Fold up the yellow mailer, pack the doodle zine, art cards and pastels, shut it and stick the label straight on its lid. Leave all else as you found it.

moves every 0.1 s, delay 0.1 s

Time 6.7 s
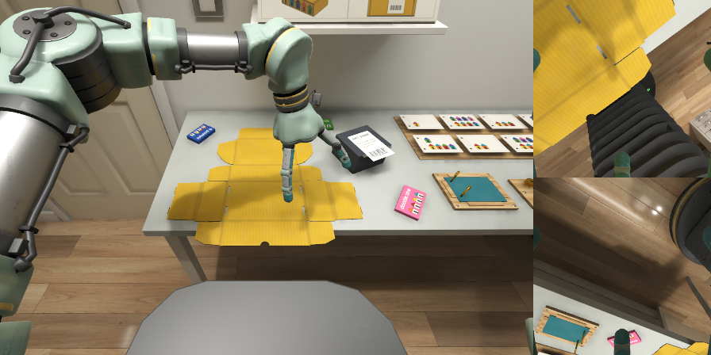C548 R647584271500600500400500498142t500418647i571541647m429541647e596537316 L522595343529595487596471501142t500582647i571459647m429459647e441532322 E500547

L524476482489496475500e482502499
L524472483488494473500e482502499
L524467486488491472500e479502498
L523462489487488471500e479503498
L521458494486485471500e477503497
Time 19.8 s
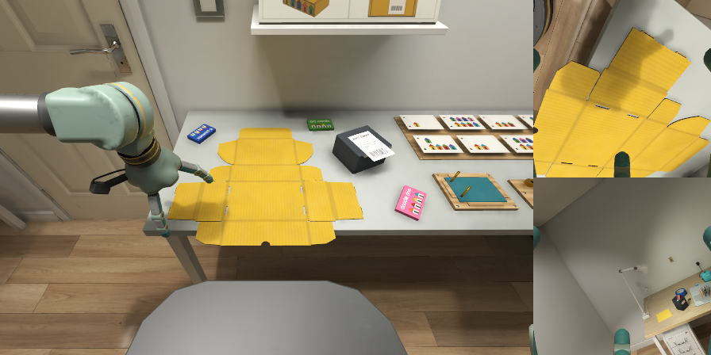C548 R603424251500469405457586472142t500418647i571541647m429541647e551488299 L450606333500598520412490547142t500582647i571459647m429459647e385538297 E500547

R442427545480488478500e501503503
R442435550478490480500e501503503
R443444553477492483500e501503503
R446453553478494485500e500503503
R450463551479496487500e500503504
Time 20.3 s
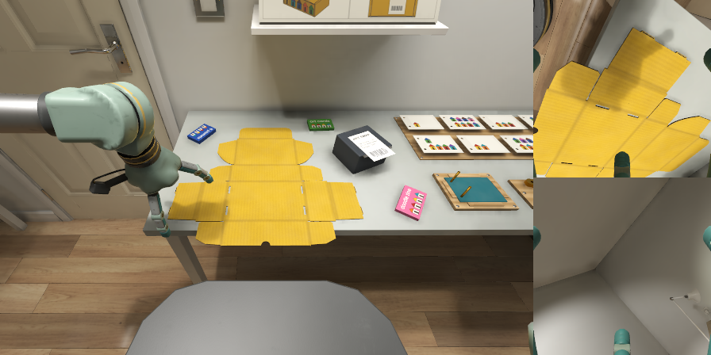C548 R581396267502447415488584447142t500418647i571541647m429541647e552489299 L450606333500598520412490547142t500582647i571459647m429459647e385538297 E500547

R456471547481497489500e499503504
R464478542484498491500e501503503
R472484534487499493500e501502502
R480489525490499495500e502502502
R488494515e501502502
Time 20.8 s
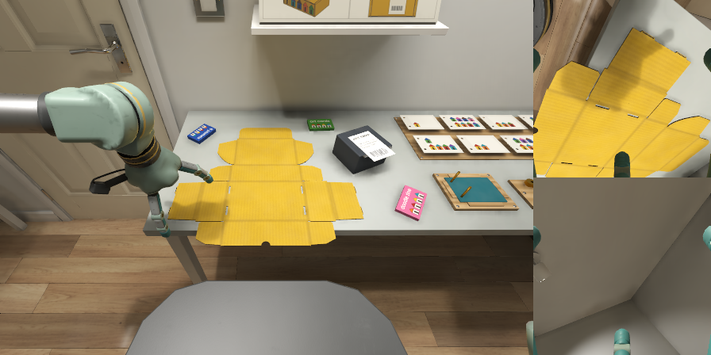C548 R564384285497429430503570429142t500418647i571541647m429541647e551489300 L450606332500598520412490547142t500582647i571459647m429459647e385538297 E500547

hold
hold
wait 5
R502500497
hold
hold
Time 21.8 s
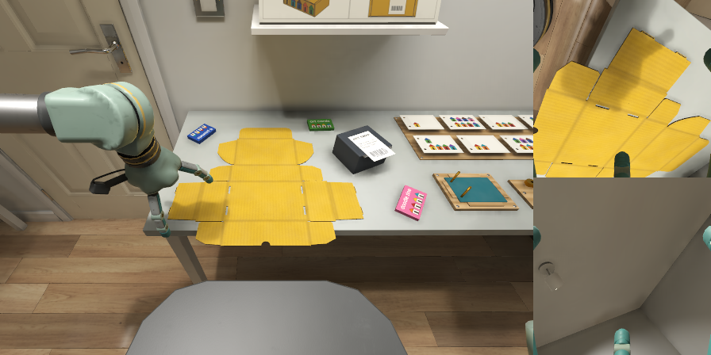C548 R560383289495425434505566425142t500418647i571541647m429541647e551490300 L450606332500598520412490547142t500582647i571459647m429459647e385538297 E500547

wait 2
R502499497
R504499497500501501500
R508499495499503502500
R513499494499505503500
R518499493498507504500e513506507
R522498491498508505500e519507507
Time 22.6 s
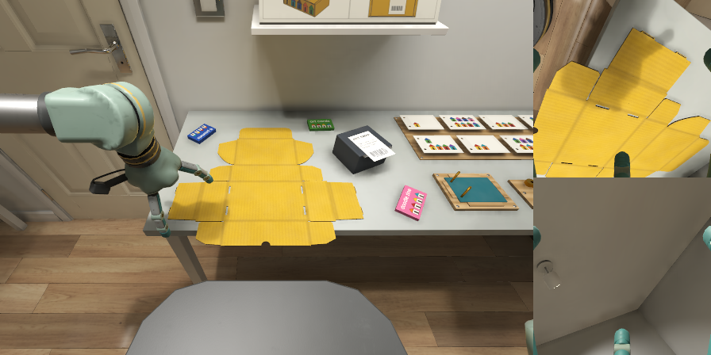C548 R562383289494425434502566424142t500418647i571541647m429541647e552490301 L450606332500598520412490547142t500582647i571459647m429459647e385538297 E500547

R525499489498510506500e524510509
R525499488497511506500e526511510
R523500486497512506500e528513511
R519500485496513505500e530516511
R513501486495514504500e533518511
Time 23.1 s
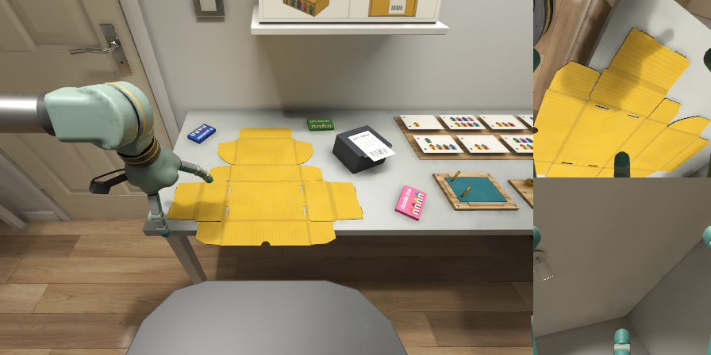C548 R571382286491422438487562423142t500418647i571541647m429541647e559493304 L450606332500598520412490547142t500582647i571459647m429459647e385538297 E500547

R506503488494514502500e536520511
R497505493493514500500e538523511
R486508499491513497500e540526511
R475511509488513495500e541528510
R463516521484513492500e542531508
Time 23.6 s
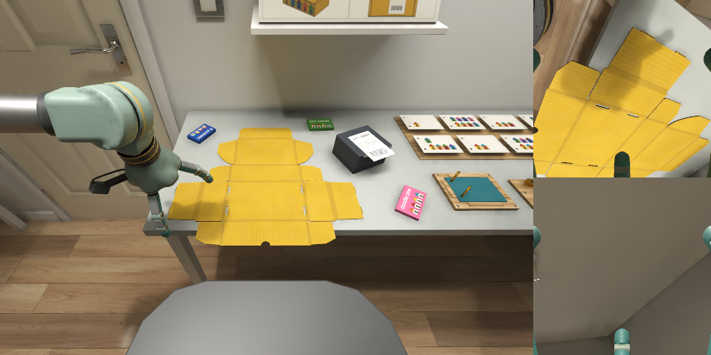C548 R571384283482417448472555422142t500418647i571541647m429541647e573501308 L450606333500598520412490547142t500582647i571459647m429459647e384538297 E500547

R452523535481513489500e543533506
R444532550477513486500e544535504
R438543566473513484500e545536501
R434558581469513482500e545538499
R434575594465513481500
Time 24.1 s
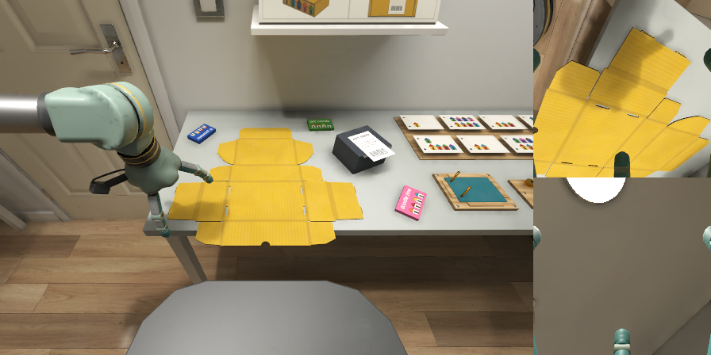C548 R551394299462411475466538414142t500418647i571541647m429541647e588513311 L450606333500598520412490547142t500582647i571459647m429459647e385538297 E500547

R436594605461514479500
R442613610458515478500e544539489
R452632611456516477500e543537485
R462650606454517476500e541537483
R474665596453516475500e539536481
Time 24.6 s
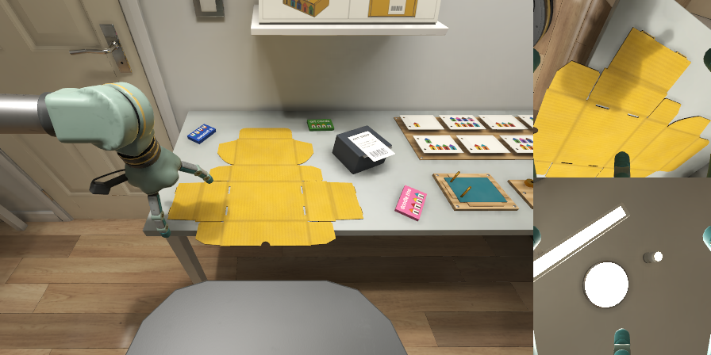C548 R527432340439426527455504411142t500418647i571541647m429541647e605527309 L450606332500598520412490547142t500582647i571459647m429459647e385538297 E500547

R485675581453516475500e536531479
R497681564454515475500e534528477
R506680545456514475500e532526476
R514674527458513476500e528524477
R520663511461511477500e524521478
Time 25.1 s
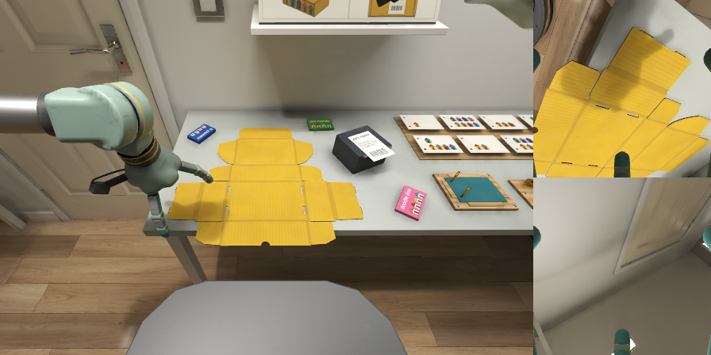C548 R522500370433477570435474429142t500418647i571541647m429541647e619541302 L450606332500598520412490547142t500582647i571459647m429459647e384538296 E500547

R523649497464509479500e521518479
R524632487468508481500e518514481
R523613480472506484500e514513484
R521593477476505486500
R517573477481503489500
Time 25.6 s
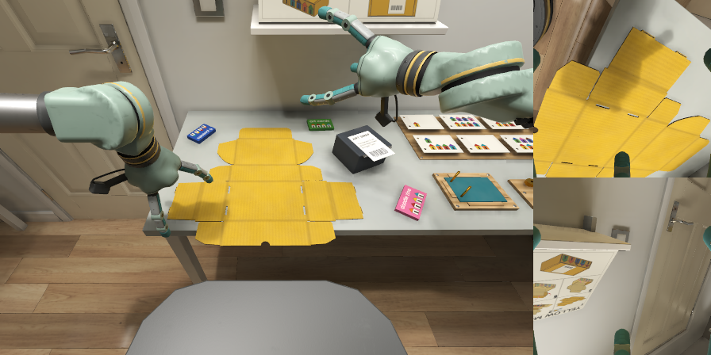C548 R531554369442526577420467450142t500418647i571541647m429541647e627548294 L450606332500598520412490547142t500582647i571459647m429459647e384538297 E500547

R513552481486502492500
R508532487491501495500
R504516492
R502506496
R500501498499500499500
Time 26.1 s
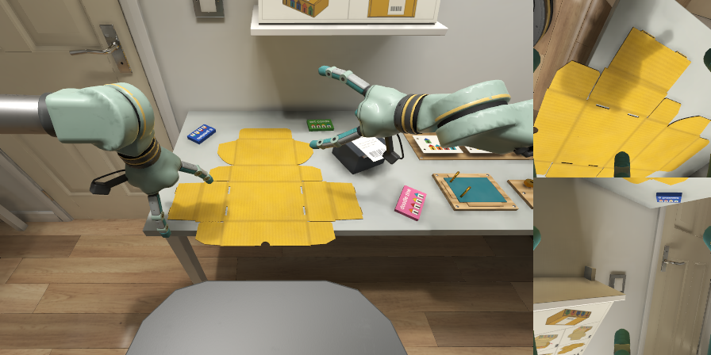C548 R535572363447543573416467458142t500418647i571541647m429541647e630551290 L450606333500598520412490547142t500582647i571459647m429459647e384538297 E500547

hold
hold
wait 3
R499497500
R498497500
hold
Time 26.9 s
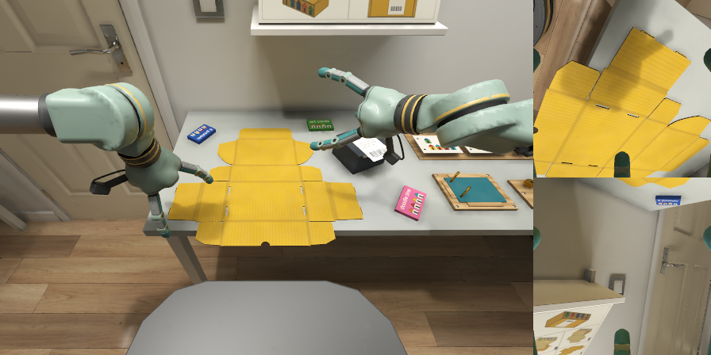C548 R535573363447543573415467458142t500418647i571541647m429541647e630551290 L450606333500598520412490547142t500582647i571459647m429459647e384538297 E500547

hold
hold
hold
R497505496499500497500t500501500i499499500m501499500 L507503505499493499500t500499501i498501501m502501501
R494511493498500494500t500508503i489494504m511494504 L513507511498486498500t500492503i489506504m511506504
R491517490497500492500t500503500i498499500m502499500 L519511517496481497500t500497500i497502500m503502500
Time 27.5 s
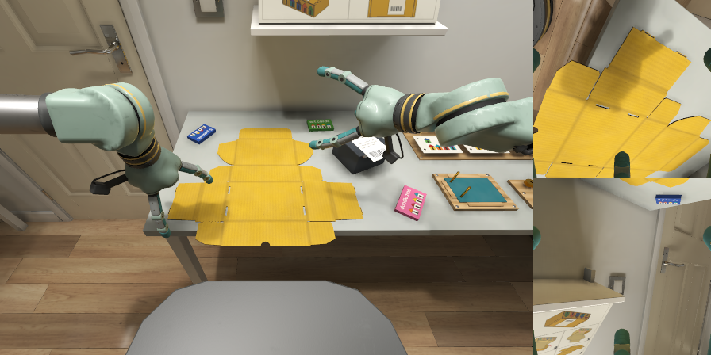C548 R535572364447544573415467458142t500418647i570541647m430541647e630551291 L450606333500598520412490546142t500582647i571459647m429459647e385538297 E500547

R490519489496500491500t500503499i498499499m502499499 L522512519496478496500t500497499i498501499m502501499
R489520488496500491500t500501498i501500498m499500498 L523513520496477496500i501500498m499500498
R489520487496500491500t500503499i498499499m502499499 L523513519496477496500t500498499i498501499m501501499
R489520487496500491500t500504500i497498499m503498499 L523513519496477497500t500496499i497502499m503502499
R489520487496500491500t500504500i497498500m503498500 L523513520496477497500t500495500i497502500m503502500
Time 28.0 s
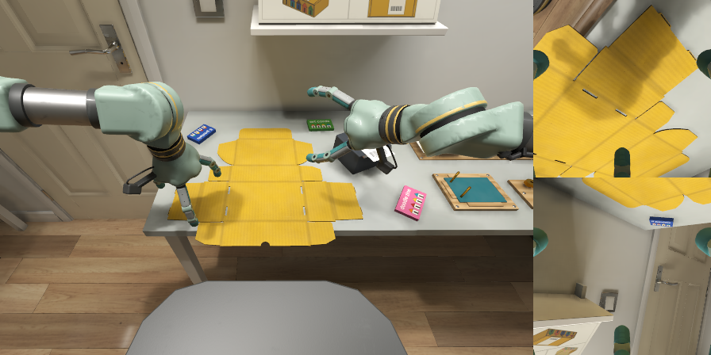C548 R532580360452552571412475459135t500425646i565537647m435537647e626550295 L457611340499599515402496521135t500576647i565463647m435463647e394539305 E500547

R489520488496500490500t500504500i496498500m504498500 L523513520496477497500t500496500i496502500m504502500
R489520487496500490500t500507500i496498500m504498500 L523513520496477497500t500493500i496502500m504502500
R489520487495499490500t500502500i496498500m504498500 L522513520496477497500t500497500i496502500m504502500
R490520487495499491500t500505500i496498500m504498500 L522513519496477498500t500495500i496502500m504502500
R490519487495499491500t500501500i496498500m504498500 L523513519496477498500t500499500i496502500m504502500
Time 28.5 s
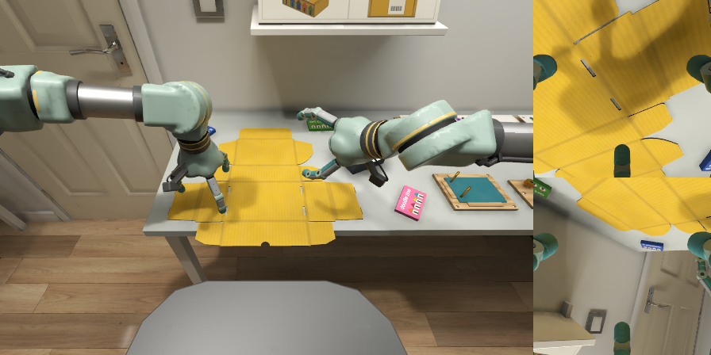C548 R528588355459561568410484460120t500432647i559534647m441534647e620549301 L466617348499600509400500491120t500568647i559466647m441466647e405540312 E500547

R490520487496500491500t500506500i496498500m504498500 L523513519496477499500t500495500i496502500m504502500
R489519486496500491500t500507500i496498500m504498500 L523512520496476499500t500493500i496502500m504502500
R490520486496499490500t500506500i496497500m504498500 L523513521496477499500i496502500m504502500
R490519485496499490500t500506500i496497500m504497500 L526515523496479499500t500499500i496503500m504502500
R490519485495499491500i496497500m504497500 L528516524497483499500t500499500i496503500m504502500
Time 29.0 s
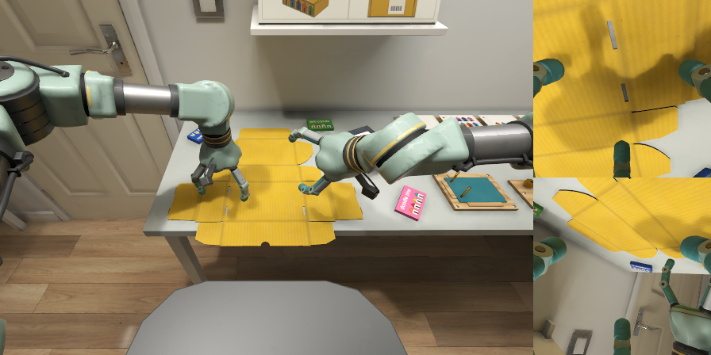C548 R525596350466569564409493460107t500440647i554531647m446531647e614549307 L474622355499600503408500462107t500560647i553469647m446469647e417543318 E500547

R490519485495499491500t500506500i496498500m504497500e478495516 L523513519m503502500
R490519485495499491500t500503500i496498500m504498500 Lt500497500
R490519485495499491500t500505500i496498500m504498500 Lt500495500i491505500m509505500
R490518484495499491500i496498500m504498500 Lt500486500i481511499m519511499
R490518484495499491500t500506500i496498500m504498500 Lt500498500i498501500m503502500
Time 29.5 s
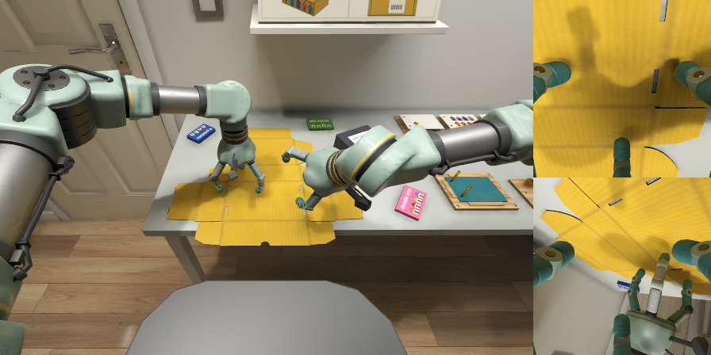C548 R521604345474577559409501459093t500447647i548528647m452528647e605546312 L482626362499600500414499448097t500558647i548472647m452472647e427547322 E500547

R491519483495499491500t500504500i496498500m504498500 Lt500504500i508495500m493496500
R492519483496499491500t500504500i496498500m504498500
R492519483495499491500t500504500i496497500m504497500 L500498499500499500500
R492518482495499491500t500505499i496497500m504497500
R492517482495499491500t500505497i493496496m507496496
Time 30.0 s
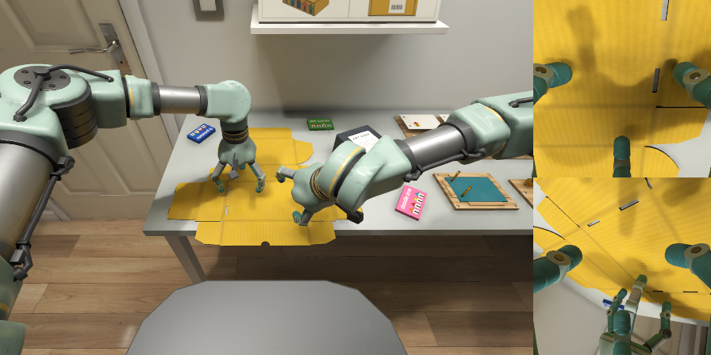C548 R519611339483582554410509457080t500454647i542525647m458524647e596546318 L482626362500600500414500448097t500557647i549472647m452472647e428547322 E500547

R492517481495499491500t500505495i496498498m504498498
R493517481495499491500t500505494i494497494m506497494
R493517481495499491500t500505494i495497494m505497494
R494517479495499491500t500505494i495497494m505498494 L500499499
R493519475495499492500i496498494m504498494
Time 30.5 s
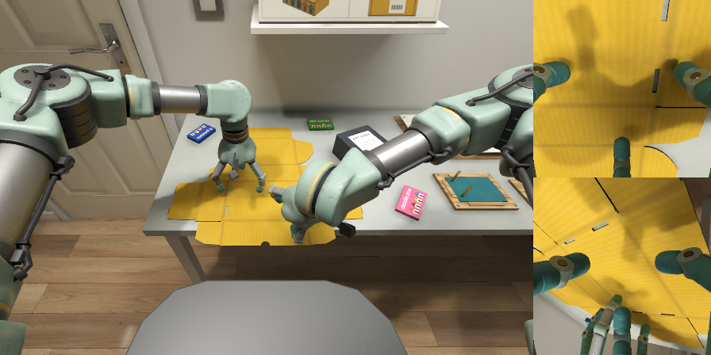C548 R516619332492587548412517455061t500462640i533519641m467519641e585545322 L482626362500600500415500448098t500557647i550471647m451472647e428547322 E500547

R493521471496499493500
R494517475t500501499m501499498
Rt500503502i493496498m507496498
R499504492t500499502i501500500m499500500
Rt500500499i501501500m499501500
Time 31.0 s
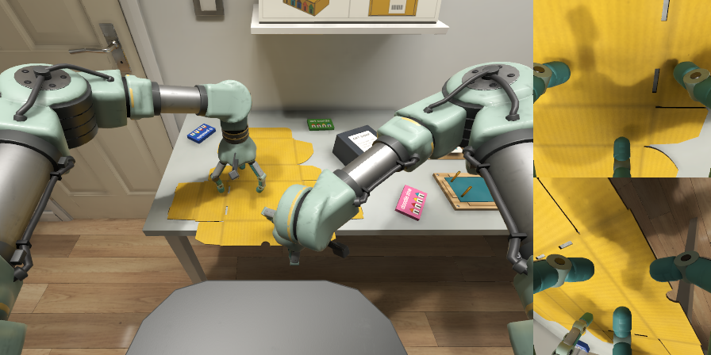C548 R515626324499590544414522453050t500466636i528516635m472516635e573546325 L482626362500600500415500448098t500557647i550471647m451472647e428547322 E500547

Rt500499498i503502501
hold
hold
hold
L499508499
L499518499
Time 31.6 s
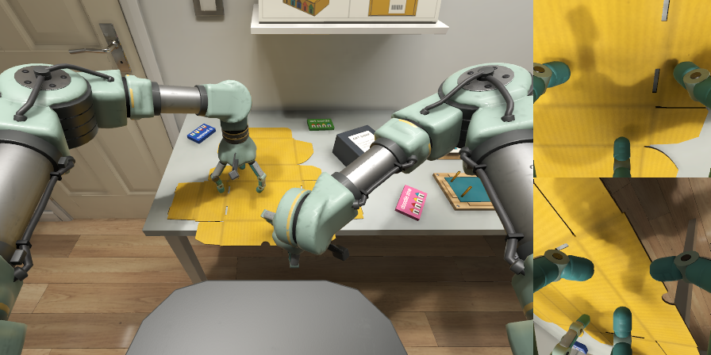C548 R515626323499590544414522453052t500466635i529517635m471517635e573547325 L482626362500600500415500448098t500557647i550471647m451472647e428547322 E500547

L498527499
L498529500
L498522499
L498522498i499499501
Lm498498500
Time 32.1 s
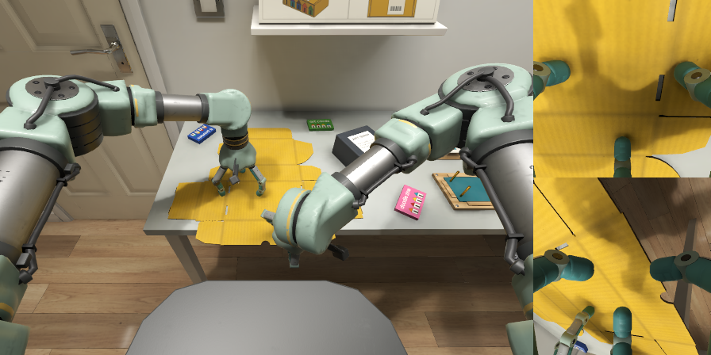C547 R514626324499590544414522453052t500466635i529517635m471517635e573547327 L482631364500600501415501448098t500558646i551472646m451473646e428551324 E500547

Lm498498501
L497522498i498498502m498497501
Lt500499501
R499501501 Li498497502
R499511501 Lt500498501i497497502m497496502
R498521503 Li497496502
R498525506 Lm497495502
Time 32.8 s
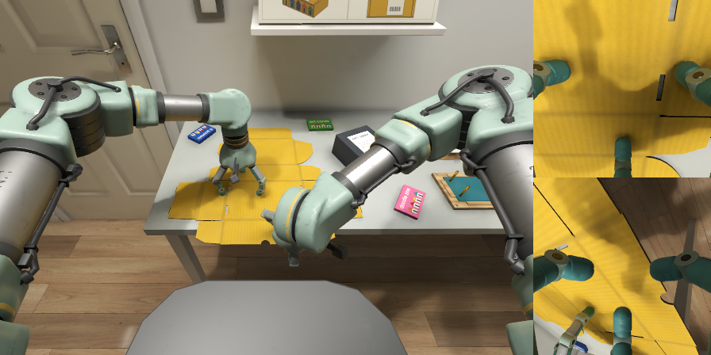C547 R514627325499590544414522453052t500466635i529517635m471517635e573548327 L482631365501600501415501447098t500558646i551473646m451473646e428551324 E500547

R499522511 Li497496502
R499510514 Lt500498501m496494501
R500499515 Li496495502
R500487515498500500500
R500478517495500500500t500502498m501499499 Lt500498501m495494501
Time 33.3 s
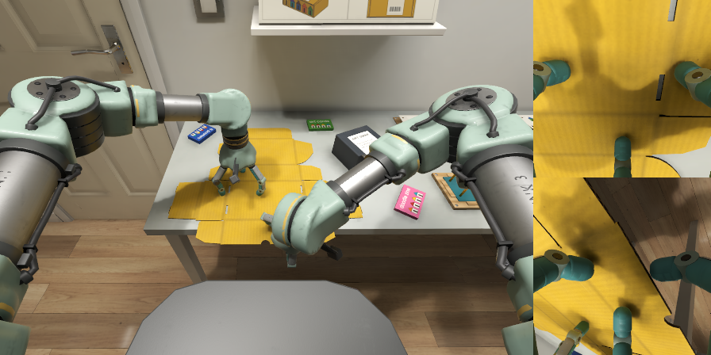C547 R514633328499590544414522453052t500466635i530517635m471517635e574554327 L482630365501600501415501448098t500558646i551473646m452473646e428551324 E500547

R500472522491500500500i497498497 Li496495502m495493501
R500469529488500500500e519477494 Lt500498501
R499470537489500500500i493496495e518481494 Lt500498501i496495502
R499474544491500501500t500500499i494497499m501499499 Lm494493501
R500483546496500501500t500502500i491495498m504498498 Li496495502
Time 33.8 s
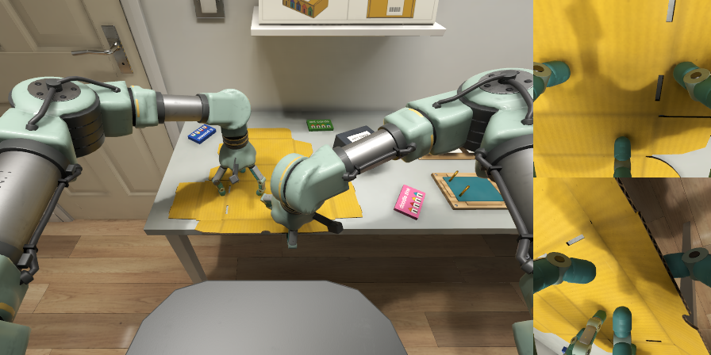C547 R514625335500594535414518451054t500468633i534520635m472516634e579547326 L482631365501600501415501448098t500557647i550471646m451472647e428551324 E500547

R501492545501500501500t500506499i485491496m510494496
R502502539505500500500t500513496i475486490m517490491 Lm494492500
R503509531507500500500t500514494i475485487m518490489 Li496495502
R504513524508500500500i479488488m512493492
R505516518508500500500t500502499i491495496m503498499
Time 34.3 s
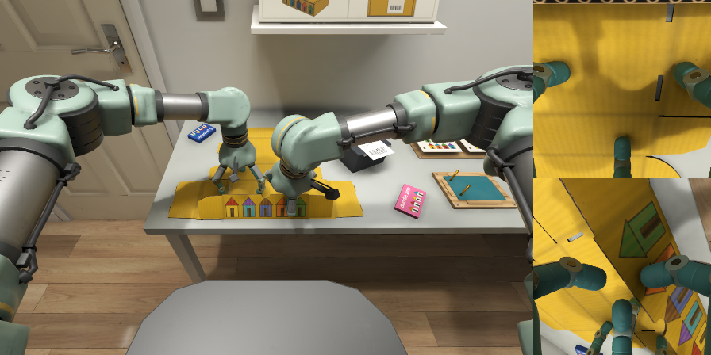C547 R514621350499594534414517451021t500480629i518510629m487507626e581547325 L482630365501600501415501448098t500557647i550471647m451472647e428551324 E500547

R505520514507500500500t500498502i501501503m497502504 Lm493492500
R505521512t500494504i509505508m491505508
R505518510t500493504i514507510m488507508 Lt500499500
R504513507 Li496496501
R502503501498500499500t500494502i520509513m491505503 Lt500500501
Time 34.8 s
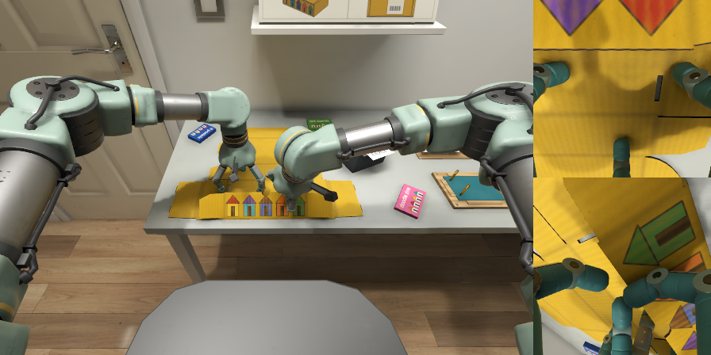C547 R515625355498591542414520452018t500478631i508506620m484509630e582552326 L482630365501600501415501448100t500556647i550471647m449469647e428551325 E500547

R499492494495500499500t500498501i521508514m497502501 L499523499500500502500t500497500i495501500m502502500
R497486488493500499500t500494501i529513515m494503501 Lt500492500i490506500m510507500
R495483483491501500500t500494500i530514513m494503501 Lt500486499i484509499m517511499
R496482478489503502500t500495500i525513509m495503501 L497522498t500487500i485507500m516509500
R497480476488505505500i515508504 Lt500490501i488504501m512506501
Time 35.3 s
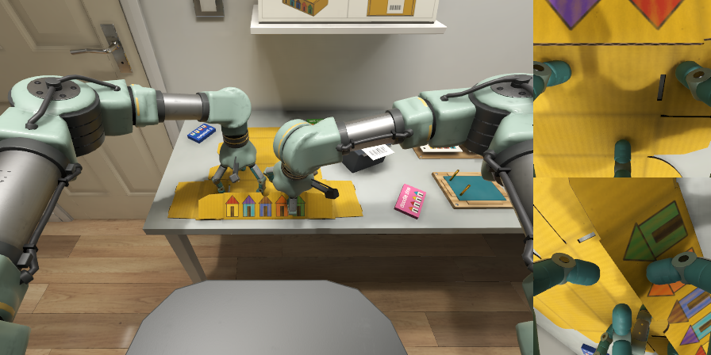C547 R514622352499593537414519452048t500470633i533517634m474515633e581548325 L482630365501600501415501448101t500559646i550473646m448471646e428551324 E500547

R499478479487510509500i505503501 Lt500493501i491503501m507503501
R502476483488514512500i494498499 Lt500494500i493502501m504502501
R505478488488517514500i485493496 Lt500495500i495501501m502501501
R507480489489518515500i483492496 Lt500496501i496500502m501500502
R511487488488519515500t500499501i485493495 Lt500497501i496500502m501500501
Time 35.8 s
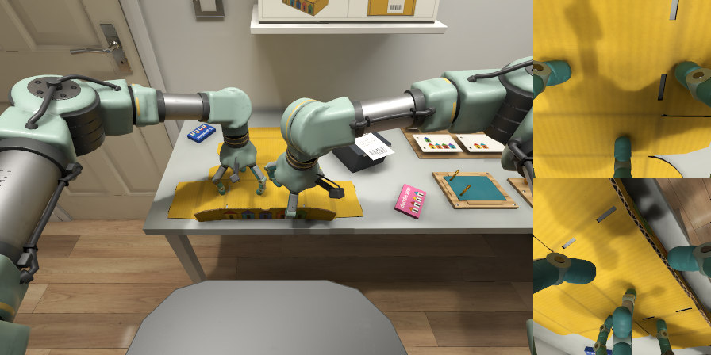C547 R514614344493597523408502461058t500468633i541523637m472516633e586542323 L482630364501600501415501448097t500558646i550473645m452473645e428551324 E500547

R514492486487519514500i493496498 Li497500502
R517496483486520514500i498499499 Li497499502m500499501
R518499483486520513500 Lt500498501
R518499482486520513500t500501499
R518500482486519513500 Li498499501m499499501
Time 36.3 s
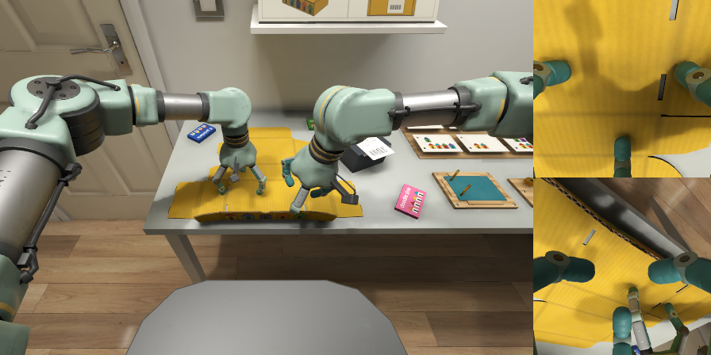C547 R519611338479597510403480487049t500467634i528516633m472516633e599543317 L482630364501600501415501448097t500558646i550473645m453473646e428551324 E500547

R519500482486519513500
R518501483487518513500
R513500487490514510500
R507500493 Li498499502
hold
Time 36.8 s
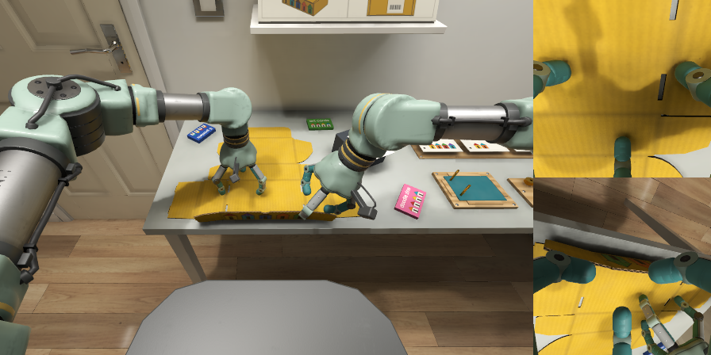C547 R526611331464593501408465515049t500468633i528516633m472516633e612548309 L482630365500600501415501448097t500558646i550473645m452473645e428551324 E500547

R500500500
hold
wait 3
R499501502
R499502502
hold
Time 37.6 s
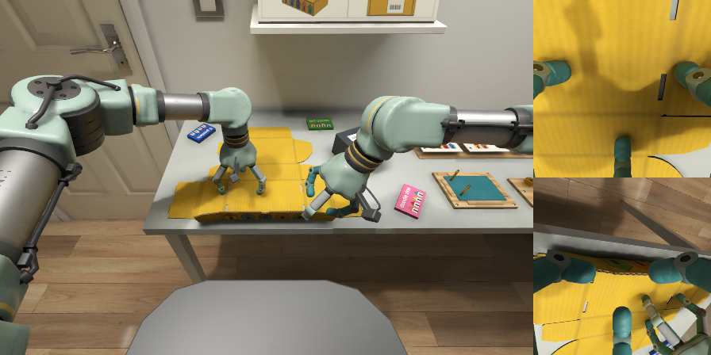C547 R527611330462593500409463519049t500468633i528516633m472516633e614548308 L482630365500600501415501448097t500558646i550473645m452473645e428551324 E500547

hold
hold
R499519501
R499535502500499500500
R499543508501496500500
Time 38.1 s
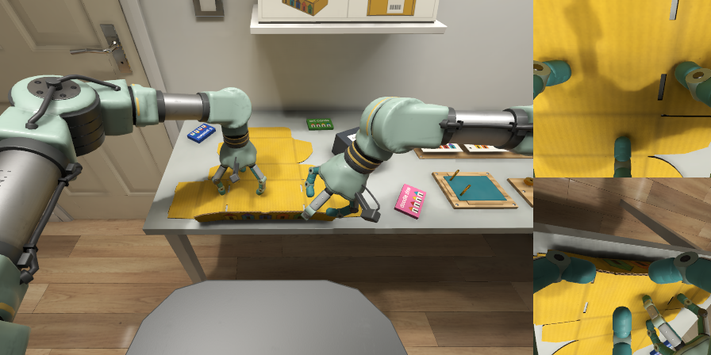C547 R527612331462593500409463519049t500468633i528516633m472516633e614549308 L482630365500600501415501448097t500558646i550473645m452473645e428551324 E500547

R498537516503492500500
R495524525505487500500
R493513530507483500500
R489505530510477500500
R485502525511473500500i499500500
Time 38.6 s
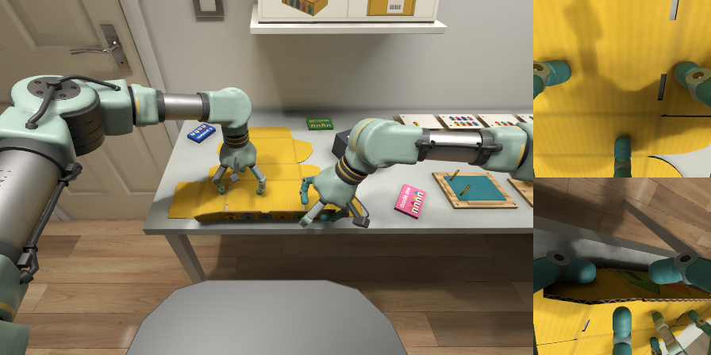C547 R526625336462593499408462507049t500467633i528516633m472516633e611558310 L482630365500600501415501448097t500558646i550473645m452473645e428551324 E500547

R481501517513471501500m500500499
R477501510512472502500t500500501i497498500m503498500
R474500504509480504500t500506498i493496497m507496497
R472500500504490506500t500514494i483490490m517490491
R474500498499503507500t500522488i475487482m524486482
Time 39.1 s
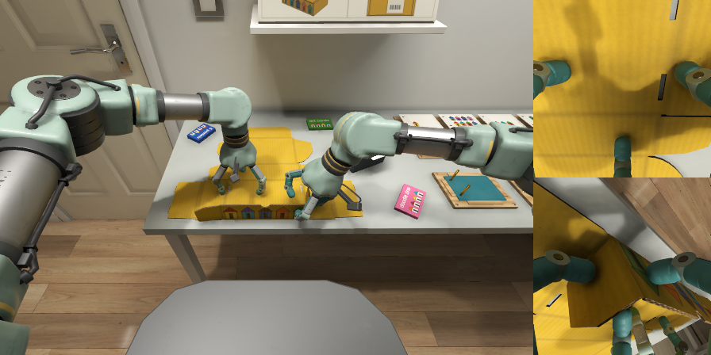C547 R519625342461592499412462470045t500467634i527515633m475515633e605562314 L482630365500600501415501448097t500558646i550473645m452473645e428551324 E500547

R476499496494511508500t500519489i477489483m521488484
R481498498494513506500t500517493i478493490m511492495
R484498500496508504500t500512496i486495495m500498503
R493498502501499501500t500504499i494499498m496500503
R502498505504491498500t500501499i498500498m496500500
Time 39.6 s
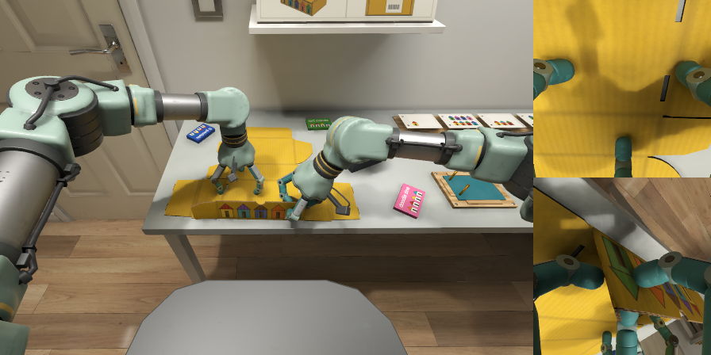C547 R513625341455589499413456476021t500475631i522506630m497507622e603564315 L481630365500600501414501449097t500559646i550477645m452474646e427551324 E500547

R511495506505489495500t500500499i499501498m495501500
R519488507504491493500t500502499i496500499m499500500
R524475507502496493500t500500499i497500498m498500500
R526464509501501494500t500495500i501501498m495501500
R528462517500505496500t500493502i505506502m483507505
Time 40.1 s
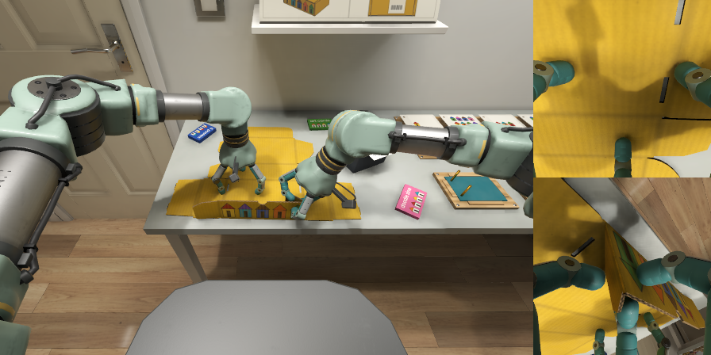C547 R517623342460591499415462465024t500476630i523508630m494509623e604561315 L482630365500600501414501448096t500558646i549475645m451473646e429551324 E500547

R530469527500508498500t500493503i506508504m480507508
R532484540501511500500i505508505m485506508
R533500550501513501500i501504501m492503505
R529515557502515501500t500499501i499501500
R525526560502516501500i498499499
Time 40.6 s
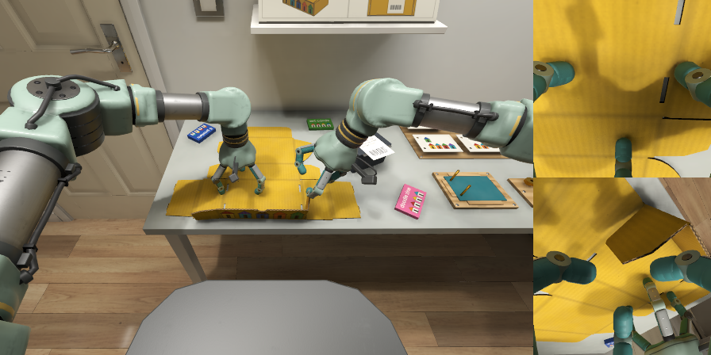C547 R528613353462592504411464472049t500468633i530517634m474516632e608555313 L482630365500600501415501448096t500558646i548475645m450473646e428551324 E500547

R519533561503516501500m499500501
R516535559503515501500m499500501
R511527544
hold
R502507511501503500500
